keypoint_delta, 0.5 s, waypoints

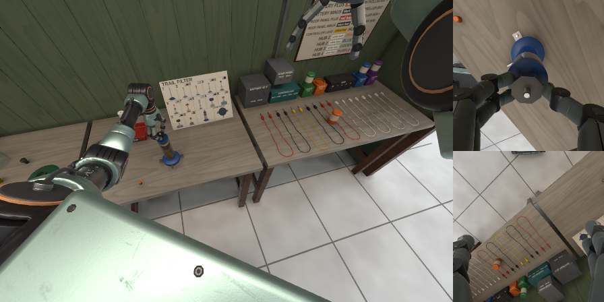R 228 195 447, 0 100 0, -93 0 37, 126, tips 0 -75 146, 12 74 147, -12 74 147. L -322 642 566, 0 100 0, 30 0 95, 29, tips 0 23 145, 12 -24 146, -12 -23 146. Base. Camera 865, 0 81 58, 100 0 0

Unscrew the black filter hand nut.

R500500500500501500500500500 L500499500515500508484500493t500507500i500495500m500493500 B500500500
